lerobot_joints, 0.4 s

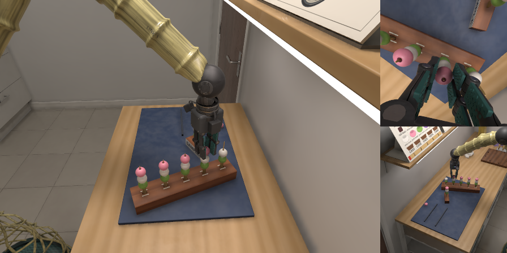R joints 146 20 -67 104 31 -49 46, 383 -813 168, 0 -1 -100, 72 -69 0, 26. Torso joints 610. Base. Camera -141 -918 647, 77 23 -59, 29 -96 0
{"j1.pos": 146.3, "j2.pos": 19.5, "j3.pos": -66.5, "j4.pos": 104.0, "j5.pos": 31.5, "j6.pos": -48.9, "j7.pos": 46.0, "grip.pos": 23, "t1.pos": 610.3, "forward.pos": 0.0, "left.pos": 0.0, "turn_left.pos": 0.0}

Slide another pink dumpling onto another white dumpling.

{"j1.pos": 146.1, "j2.pos": 20.1, "j3.pos": -66.1, "j4.pos": 104.3, "j5.pos": 31.7, "j6.pos": -47.9, "j7.pos": 45.8, "grip.pos": 18, "t1.pos": 610.4, "forward.pos": 0.0, "left.pos": 0.0, "turn_left.pos": 0.0}
